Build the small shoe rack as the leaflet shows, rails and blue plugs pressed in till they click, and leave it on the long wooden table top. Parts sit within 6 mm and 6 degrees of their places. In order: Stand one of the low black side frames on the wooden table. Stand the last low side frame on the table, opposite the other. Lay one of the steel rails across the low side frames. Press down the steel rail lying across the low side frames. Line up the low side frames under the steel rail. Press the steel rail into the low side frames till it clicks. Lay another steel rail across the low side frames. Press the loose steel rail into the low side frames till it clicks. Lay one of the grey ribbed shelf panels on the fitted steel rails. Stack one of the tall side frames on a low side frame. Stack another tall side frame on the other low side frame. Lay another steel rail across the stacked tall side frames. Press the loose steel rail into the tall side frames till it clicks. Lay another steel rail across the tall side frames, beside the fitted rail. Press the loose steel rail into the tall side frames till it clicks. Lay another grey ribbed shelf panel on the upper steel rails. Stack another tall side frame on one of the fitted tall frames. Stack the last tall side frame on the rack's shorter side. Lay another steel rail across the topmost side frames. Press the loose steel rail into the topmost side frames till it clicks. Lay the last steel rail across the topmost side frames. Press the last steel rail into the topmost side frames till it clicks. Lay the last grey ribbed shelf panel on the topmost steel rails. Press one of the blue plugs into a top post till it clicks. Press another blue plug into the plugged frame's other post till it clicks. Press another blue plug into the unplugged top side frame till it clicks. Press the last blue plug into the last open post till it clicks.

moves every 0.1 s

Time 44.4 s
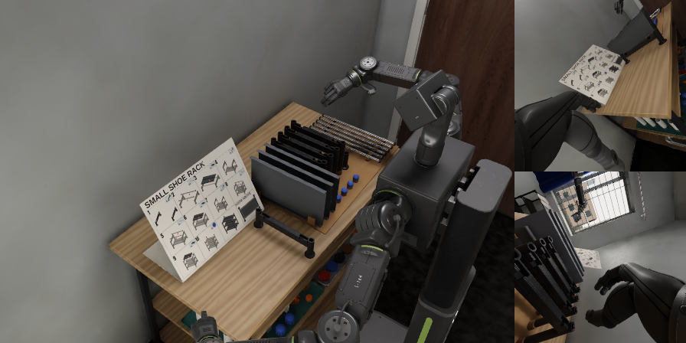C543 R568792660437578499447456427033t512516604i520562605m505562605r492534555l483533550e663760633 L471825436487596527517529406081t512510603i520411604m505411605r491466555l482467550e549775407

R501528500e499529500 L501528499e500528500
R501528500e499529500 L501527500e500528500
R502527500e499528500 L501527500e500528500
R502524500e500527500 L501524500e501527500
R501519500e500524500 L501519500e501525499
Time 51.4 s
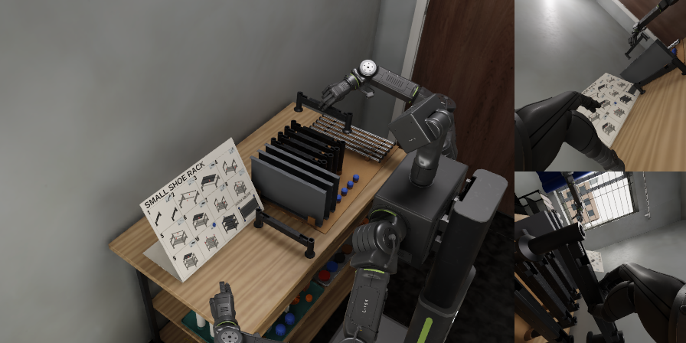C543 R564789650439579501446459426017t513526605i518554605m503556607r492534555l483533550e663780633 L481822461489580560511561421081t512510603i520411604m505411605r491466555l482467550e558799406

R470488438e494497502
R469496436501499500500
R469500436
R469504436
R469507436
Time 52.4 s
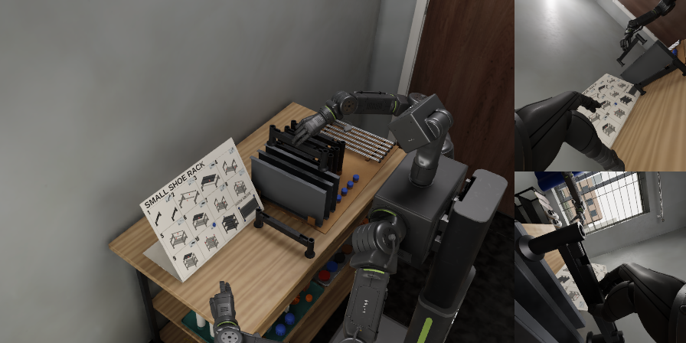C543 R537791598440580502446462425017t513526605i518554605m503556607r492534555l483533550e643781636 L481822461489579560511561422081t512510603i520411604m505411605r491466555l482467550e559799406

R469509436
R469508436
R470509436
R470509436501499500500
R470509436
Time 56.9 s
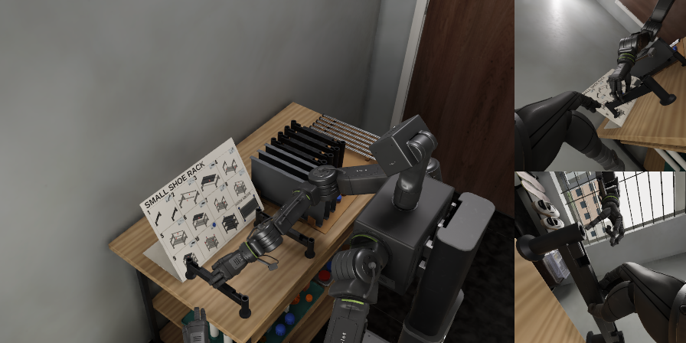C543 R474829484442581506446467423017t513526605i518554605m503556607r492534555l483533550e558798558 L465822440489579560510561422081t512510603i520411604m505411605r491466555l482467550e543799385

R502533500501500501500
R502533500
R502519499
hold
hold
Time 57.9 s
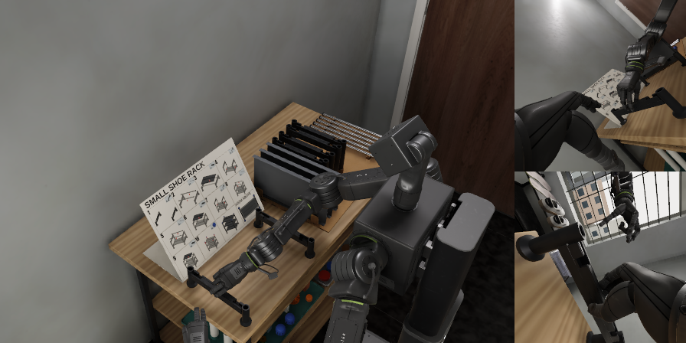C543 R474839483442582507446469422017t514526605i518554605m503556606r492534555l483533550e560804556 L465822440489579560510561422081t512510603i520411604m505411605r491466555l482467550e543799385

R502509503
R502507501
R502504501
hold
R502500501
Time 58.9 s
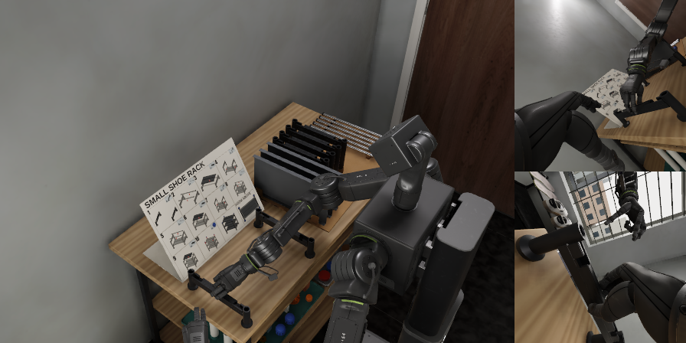C543 R474843484443582506447469421017t514526605i518554605m503556606r492534555l483533550e560805556 L465822440489579560510561422081t512510603i520411604m505411605r491466555l482467550e543799385

hold
hold
hold
hold
hold
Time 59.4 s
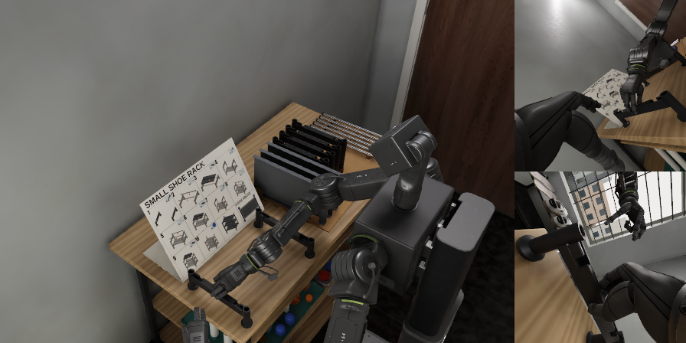C543 R474843484443582506447469421017t514526605i518554605m503556606r492534555l483533550e560805556 L465822440489579560510561422081t512510603i520411604m505411605r491466555l482467550e543799385

hold
hold
R501500499
R501501499500501500500
hold
R501501499
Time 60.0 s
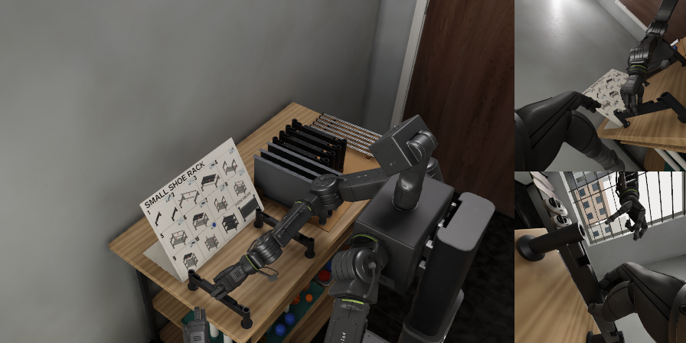C543 R474843484443582507446469422017t514526605i518554605m503556606r492534555l483533550e560805556 L466822440489579560510561421081t512510603i520411604m505411605r491466555l482467550e543799385

R501502499
R501502500
R502501500
R502501501
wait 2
Rt497486500i500512500m500513500
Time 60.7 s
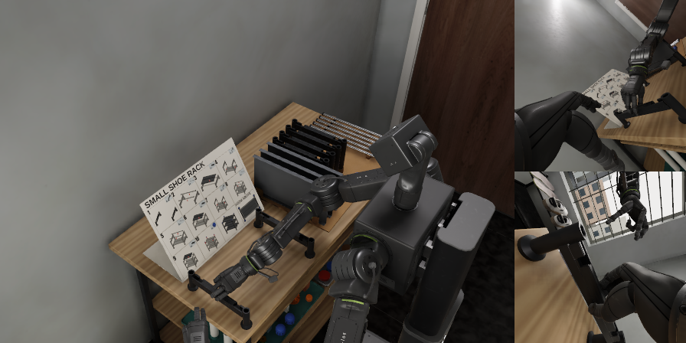C543 R474844483443582507446469422017t513526604i518554605m503556607r492534555l483533550e560806555 L465822440489579560510561422081t512510603i520411604m505411605r491466555l482467550e543799385

Rt496480499i499511500m500512500
Rt497480498i499510499m500512499
R501499500t498487499i500510499m500507499
Rt499497500i500505500m500501499
Rt499503501i501502501
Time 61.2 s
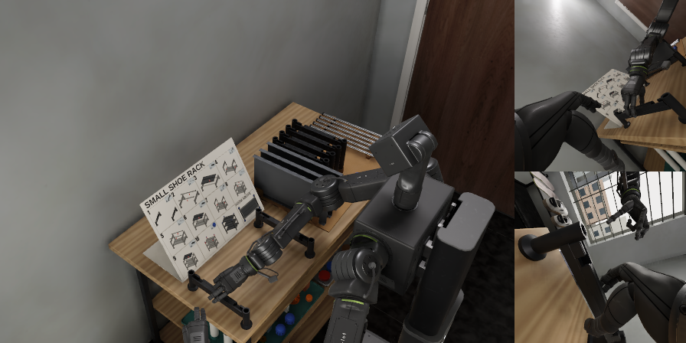C543 R474844484443582507446469422050t509506604i517569605m503569606r492534555l483533550e560806555 L465822440489579560510561422081t512510603i520411604m505411605r491466555l482467550e543799385

Rt500505501
hold
Ri500499500
Rt500501500
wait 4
R502499501
hold
hold
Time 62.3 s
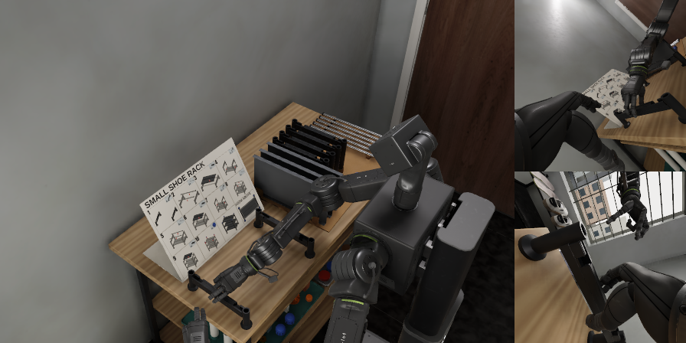C543 R474844484443582507446469422044t509511604i518568606m503568605r492534555l483533550e561806555 L465822440489579560510561422081t512510603i520411604m505411605r491466555l482467550e543799385

hold
R503475504500507499500t503503500i502498500m502497500
R506453509500514497500t503508500i502492500m502492500e494484505
R511437517499519496500t503512500i502489500m502488500e492476512
R516437526499521496500t501508500m501491500e492467519
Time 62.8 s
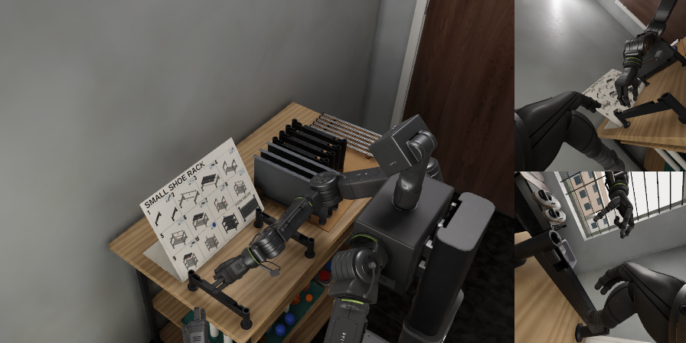C543 R476833486447584513436471429031t512518604i520561606m505561606r492534555l483533550e559802557 L465822440489579560510561422081t512510603i520411604m505411605r491466555l482467550e543799385

R521443537498522496500t501511498i499494499m500495498l500500499e494460528
R526449545498523495500t500499500i500497500m500498500l500499500e497449535
R530458552498523495500t500501500i500498500m500499500e502441540
R533464555498523495500t502515495i499491497m500491497r500500499l500500499e507439539
R535471558497523495500t500500501i500499500m500499500r500500501l500501500e513435540
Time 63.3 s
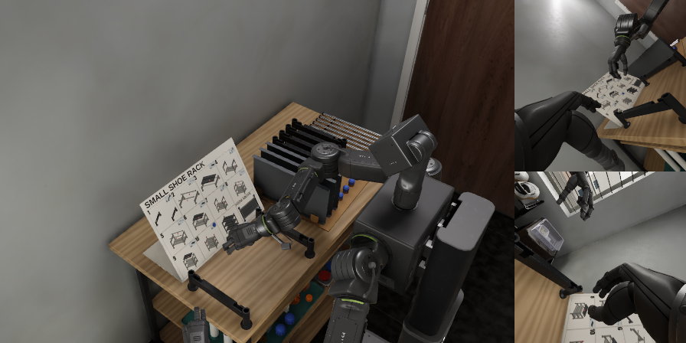C543 R487812505458587526415473454015t513526604i520553605m505554604r492534555l482532550e559782573 L465822440489579560510561422081t512510603i520411604m505411605r491466555l482467550e543799385

R536476560497523495500t500505499i500496499m500497499r500500501e520431537
R537481562497523495500t501512495i499493498m500494498r500500498l500500499e526429534
R537484564497523496500t500496501i500502501m500501501r500500501l500500501e532427528
R537487564496523496500m500503502r500500501e537428523
R538489565496523496500r500500501l500500501e541431517
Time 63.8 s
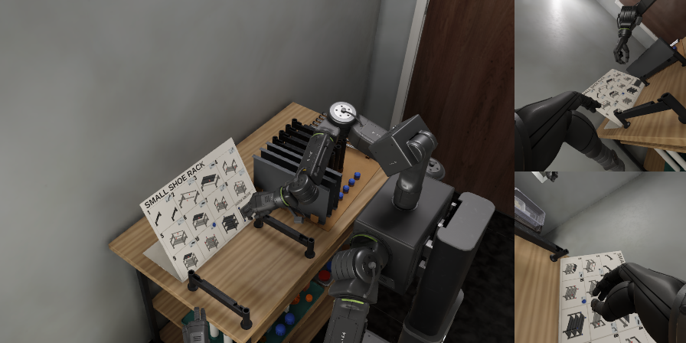C543 R502805531472590532404476485009t513530603i519551605m505552604r492534555l482533550e571754587 L465822440489579560510561422081t512510603i520411604m505411605r491466555l482467550e543799385

R538491565496523496500e544435511
R538493565495523496500e546447510
R538495565495523497500e547466516
R539496565495523497500e548485524
R539497565495522498500e549498528
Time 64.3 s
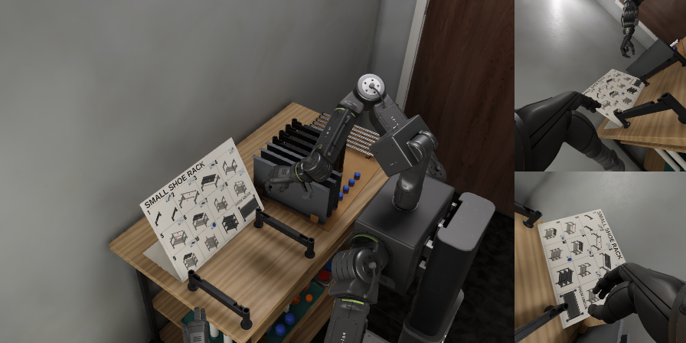C543 R518802558486594532404479518016t513524604i520554606m505554605r492534555l482533550e591735594 L466822440489579560510561422081t512510603i520411604m505411605r491466555l482467550e543799385

R540498565495522498500e551504529
R540499565494522499500e554508527
R540499565494522500500e556511524
R540499565494521501500e559514521
R540499565494520501500e560518518
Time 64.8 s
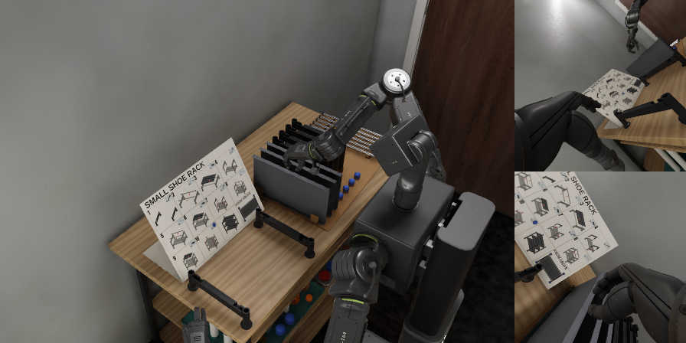C543 R534802585495596526414483548016t513524604i520554606m505554605r492534555l482533550e614738606 L466822440489579560510561422081t512510603i520411604m505411605r491466555l482467550e543799385

R541499565494520502500e561522514
R541500564494520503500e561529512
R541500564495519504500
R542500564495519505500
R542500565495519505500
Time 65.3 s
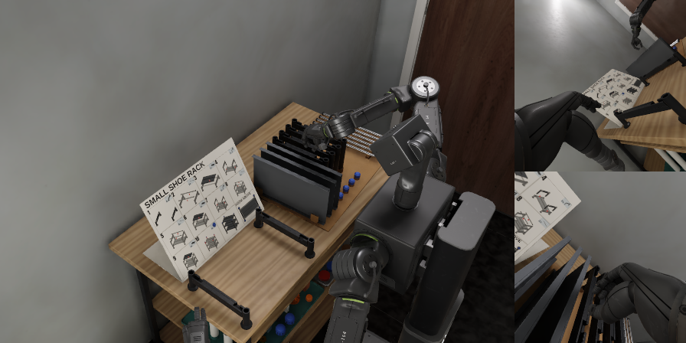C543 R551802611497598519431484571016t513524604i520554606m505554605r492534555l482533550e641750610 L466822440489579560510561422081t512510603i520411604m505411605r491466555l482467550e543799385

R542500565495519506500
R542500564496519506500
R542501564497520505500
R542502564497521504500
R542503564497522503500
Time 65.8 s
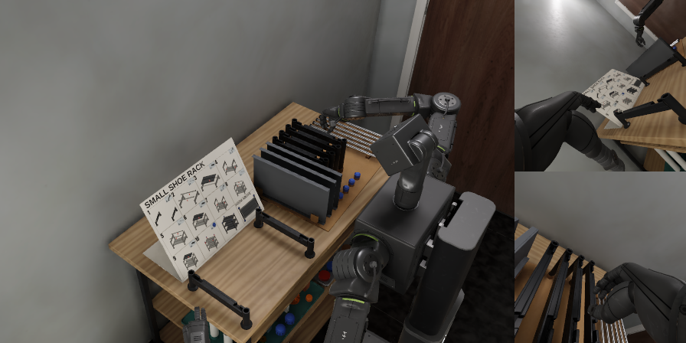C543 R568802638493599513455485588016t513524604i520554606m505554605r492534555l482533550e658763608 L466822440489579560510561422081t512510603i520411604m505411605r491466555l482467550e543799385

R542505563496523503500
R543507563496524502500
R542510562496525501500
R541512562496525500500
R540515560495525500500
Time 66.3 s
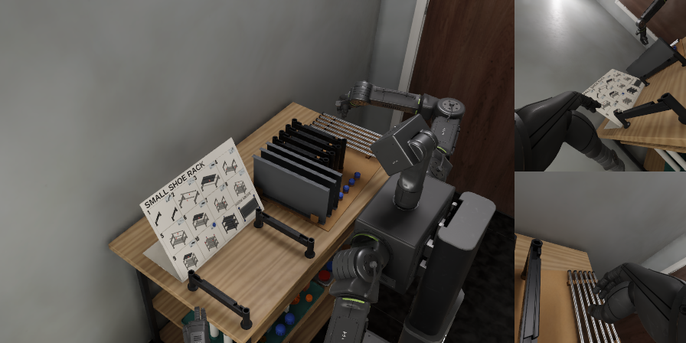C543 R585805664494599508488491599017t513524604i520554606m505554605r492534555l482533550e661767607 L466822440489579560510561421081t512510603i520411604m505411605r491466555l482467550e542799385

R540519559495525499500
R540524558495526500500
R539529557495526500500
R536536553496525502500
R533543548497524502500
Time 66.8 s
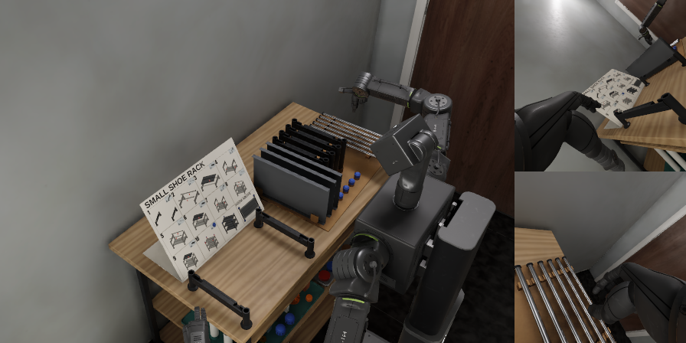C543 R601816688495600500524501597017t513524604i520554606m505554605r492534555l482533550e651765611 L466822440489579560510561421081t512510603i520411604m505411605r491466555l482467550e543799385

R528552539497524502500
R523557531498523502500
R515555520499521502500
R510548512500517502500
R505531505500511502500
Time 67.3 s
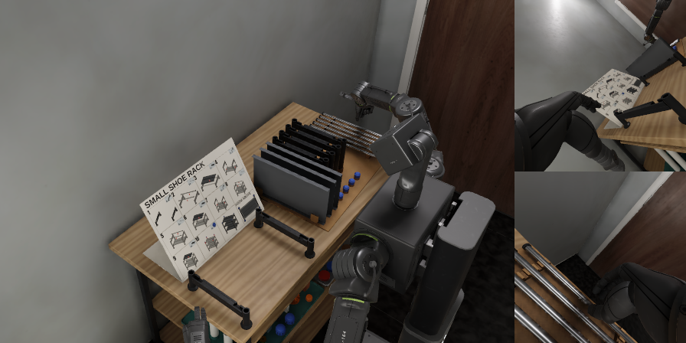C543 R610838700491600498553506585017t513524604i520554606m505554605r492534555l482533550e633773614 L466822440489579560510561421081t512510603i520411604m505411605r491466555l482467550e543799385

R503516502
hold
hold
hold
hold
R498503502500504499500
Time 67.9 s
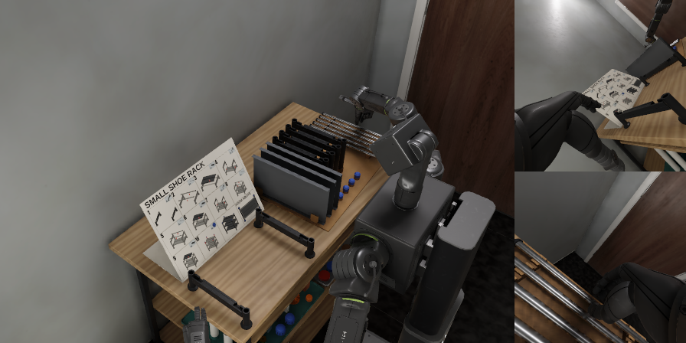C543 R610842701490600498556507582017t513524604i520554606m505554605r492534555l482533550e630776615 L466822440489579560510561421081t512510603i520411604m505411605r491466555l482467550e543799385

R496506503501507499500
R495509502501507499500
R497509500
R499510499
R501510499500500500500
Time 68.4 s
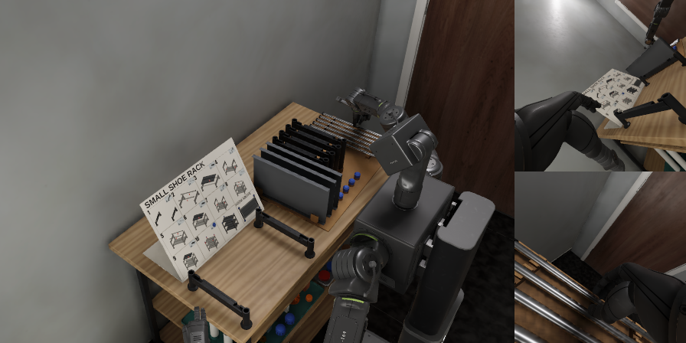C543 R609846702491600500562506578017t513524604i520554606m505554605r492534555l482533550e622781614 L466822440489579560510561421081t512510603i520411604m505411605r491466555l482467550e543799385

R501511499
R501511499
R501510499
R500511499
R500511499m500502502
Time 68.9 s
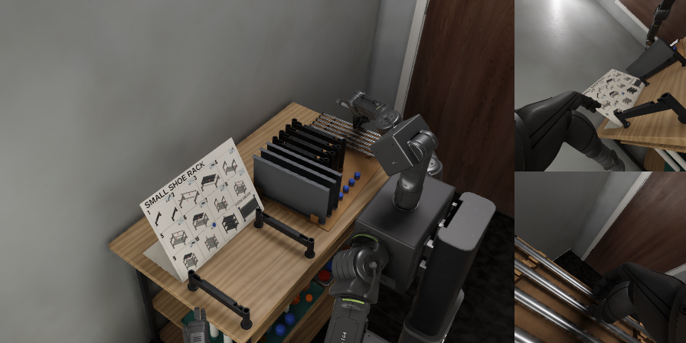C543 R609848702491600500562505578016t513525604i520554606m505553603r492534555l482533550e619785613 L466822440489579560510561422081t512510603i520411604m505411605r491466555l482467550e543799385

hold
Rm500502503
Rt499500500
Rm500503504
hold
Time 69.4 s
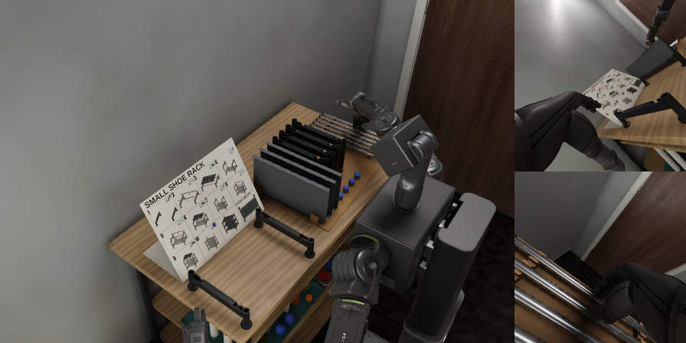C543 R609848702492600500562505578016t513525604i520554606m505553603r492534555l482533550e617786613 L466822440489579560510561422081t512510603i520411604m505411605r491466555l482467550e543799385

Ri501500499
Rm500504505
hold
R500509499m499505505
R499502499m499506505
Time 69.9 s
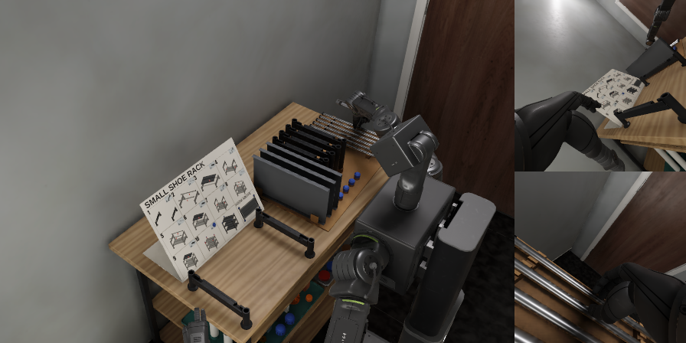C543 R609848702492600500562505578015t513525604i521554605m505552604r492534555l482533550e617786613 L466822440489579560510561422081t512510603i520411604m505411605r491466555l482467550e543799385

R499494499i499500501
R500486499m500507505
R501480499
R502482499m501500499
Rm500496497
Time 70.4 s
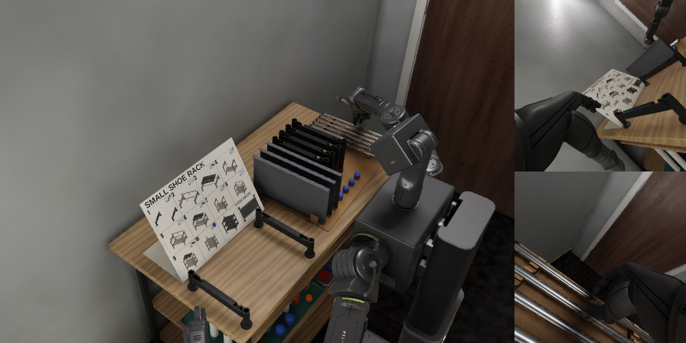C543 R609843702492600500562506578019t512525604i520554606m505559609r492534555l482533550e624779614 L466822440489579560510561421081t512510603i520411604m505411605r491466555l482467550e543799385

hold
Rm500497498
hold
hold
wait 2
R500499498
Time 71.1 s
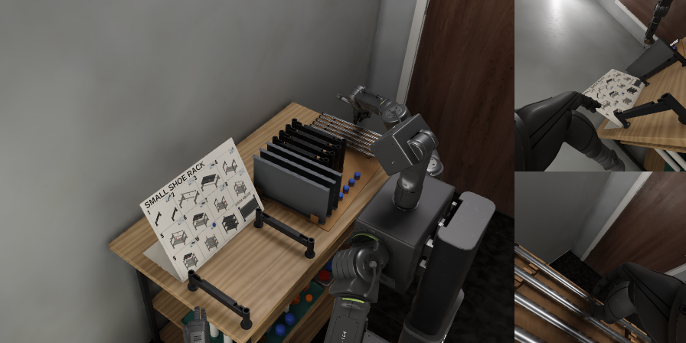C543 R609842702491600499562506578016t512525604i520554606m505554605r492534555l482533550e624779614 L466822440489579560510561421081t512510603i520411604m505411605r491466555l482467550e543799385

hold
hold
hold
hold
R502506499
R502513500500500501500
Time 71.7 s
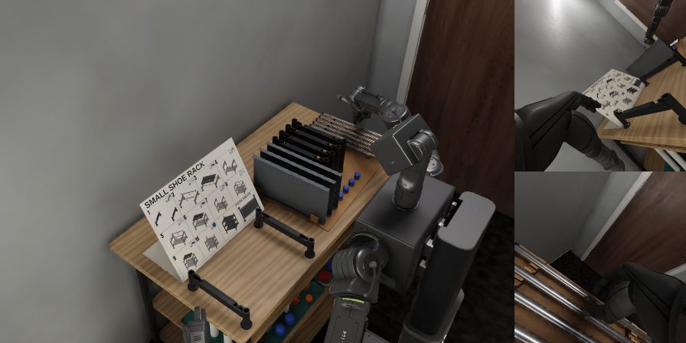C543 R609843702491600499562506578016t512525604i520554606m505554605r492534555l482533550e625778614 L466822440489579560510561421081t512510603i520411604m505411605r491466555l482467550e543799385

R502516500
R501515499
R501513499
R501511499
R501510499
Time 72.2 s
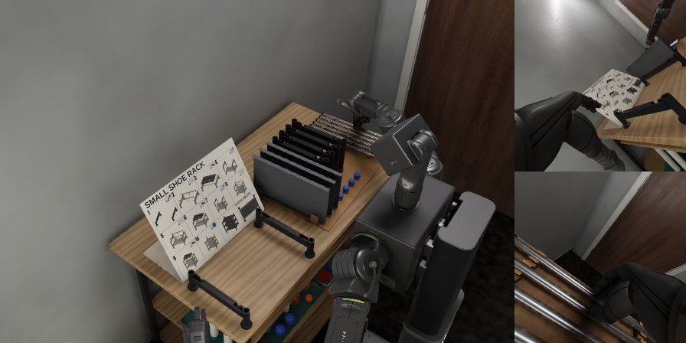C543 R609848702491600500562506578015t512525604i520554606m505551603r492534555l482533550e621783614 L466822440489579560510561422081t512510603i520411604m505411605r491466555l482467550e543799385

R500510499m500503502
R500511499m500504502
Rm500504503
Rt501499500m500505503
Rt501499501m500505504
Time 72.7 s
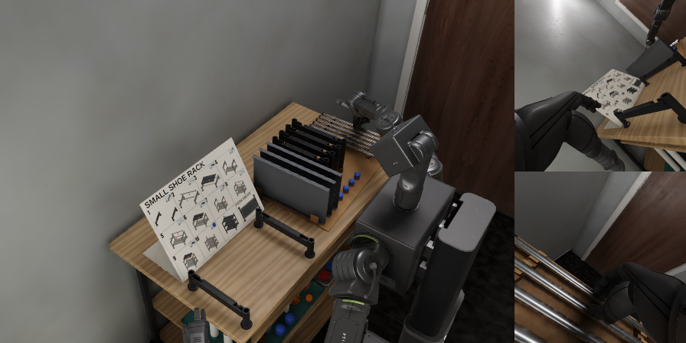C543 R609848702491600500562506578015t512525604i520554606m505552603r492534555l482533550e619785613 L466822440489579560510561422081t512510603i520411604m505411605r491466555l482467550e543799385

Ri501499499
Rm500506504
Rm500506504
Rm500507505
R500506500
R500498500t501498500i499500500m500508505
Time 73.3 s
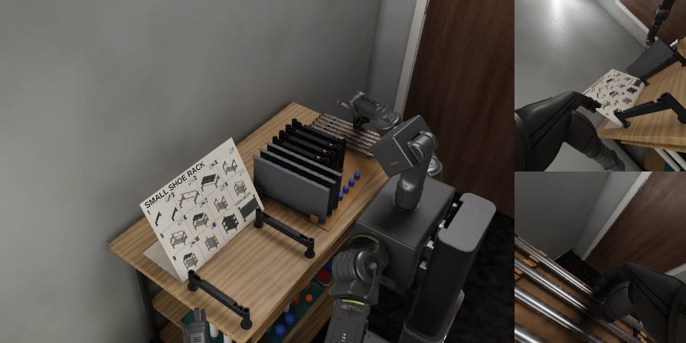C543 R609848702491600500562506578015t513526605i521554605m505552604r492534555l482533550e619785613 L466822440489579560510561422081t512510603i520411604m505411605r491466555l482467550e543799385

R500490500
R501482500t500499500
R501480500t499500500m500507503
Rm500498498
R501493498m500495497
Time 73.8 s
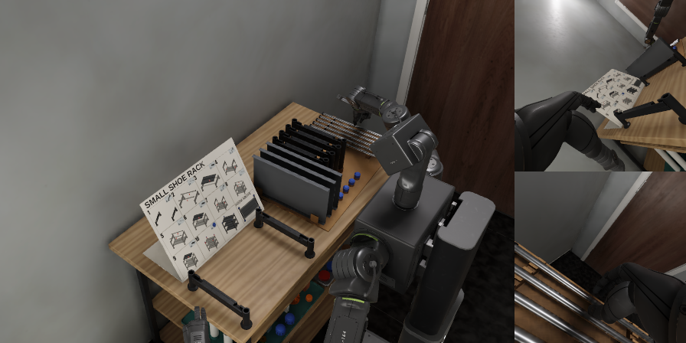C543 R609843702491600499562506578020t513524605i520554605m505560608r492534555l482533550e625779614 L466822440489579560510561421081t512510603i520411604m505411605r491466555l482467550e543799385

hold
Rm500497499
hold
R501500499
R500505499
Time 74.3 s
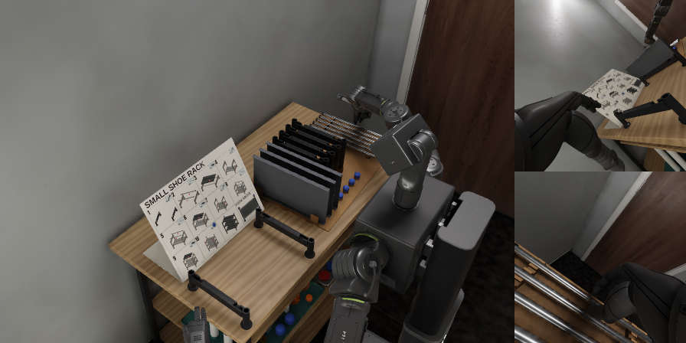C543 R609843702491600499562506578017t512524605i520554605m505554606r492534555l482533550e625779614 L466822440489579560510561421081t512510603i520411604m505411605r491466555l482467550e543799385

R500511499
R500515500
R501514500
R501513499
R501511499
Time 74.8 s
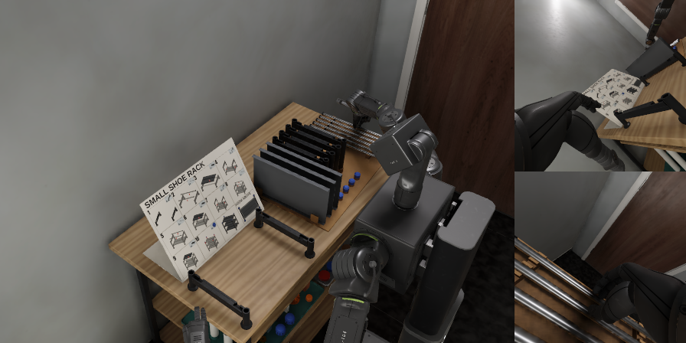C543 R609848702491600499562506578017t512524605i520554605m505553605r492534555l482533550e622783614 L466822440489579560510561421081t512510603i520411604m505411605r491466555l482467550e543799385

R500510499
R500512499
hold
R499511498
Rt500501500m500502503
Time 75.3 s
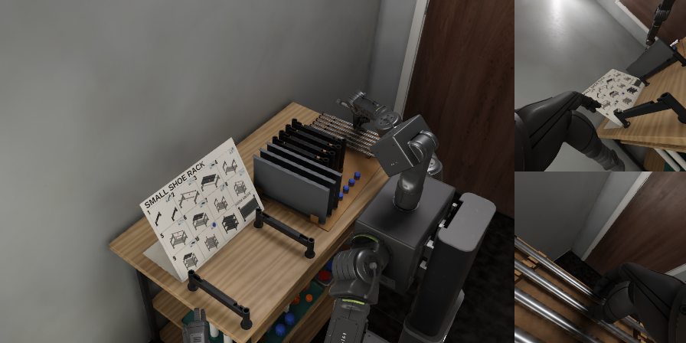C543 R609848702491600500562505578017t512525604i520554605m506554603r492534555l482533550e618785613 L465822440489579560510561422081t512510603i520411604m505411605r491466555l482467550e542799385

hold
hold
Rm499501504
hold
hold
R500506499m499502505
